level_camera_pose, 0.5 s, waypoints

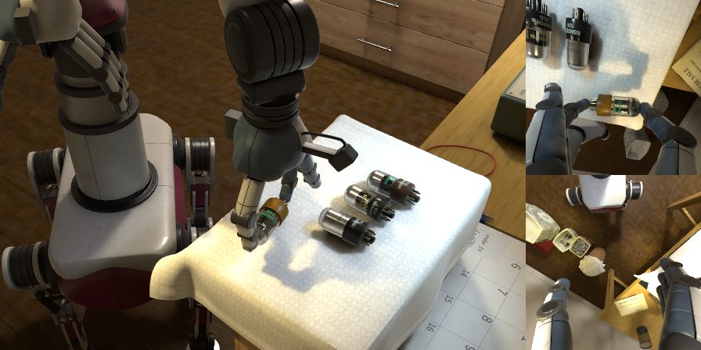R -242 391 584, 0 100 0, 99 0 14, 126, tips 0 -75 145, 23 74 147, 0 74 147, -23 74 147. L 10 503 502, 0 100 0, -48 0 -88, 71, tips 0 47 145, 23 -83 144, 0 -42 147, -23 -83 144. Camera 717, 0 66 75, 100 0 0
R440598396500600500599500514126t500500500i500500500m500500500r500500500 L502626375500600500452500412071t500500500i500500500m500500500r500500500

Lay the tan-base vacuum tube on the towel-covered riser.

L502627375500600500452500412056t500488499i500495496m500518498r500495496
